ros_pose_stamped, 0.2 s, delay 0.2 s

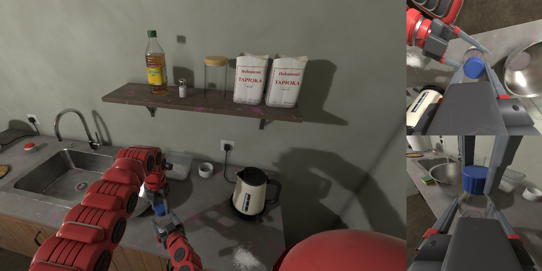R 635 -145 139, 95 0 -31, 0 -100 0, 69. L 626 -145 208, 0 0 -100, 78 63 0, 46. Camera 161 -48 841, 71 -44 -55, -52 -85 0
right_pose: {position: {x: 0.6351, y: -0.1447, z: 0.1390}, orientation: {x: -0.810, y: -0.001, z: -0.586, w: 0.001}}
right_gripper: {position: 0.0693}
left_pose: {position: {x: 0.6263, y: -0.1446, z: 0.2081}, orientation: {x: -0.432, y: -0.902, z: 0.000, w: 0.001}}
left_gripper: {position: 0.0461}

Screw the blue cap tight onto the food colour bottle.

right_pose: {position: {x: 0.6356, y: -0.1420, z: 0.1391}, orientation: {x: -0.808, y: -0.044, z: -0.586, w: 0.030}}
right_gripper: {position: 0.0594}
left_pose: {position: {x: 0.6244, y: -0.1453, z: 0.2071}, orientation: {x: -0.683, y: -0.730, z: 0.000, w: 0.000}}
left_gripper: {position: 0.0245}
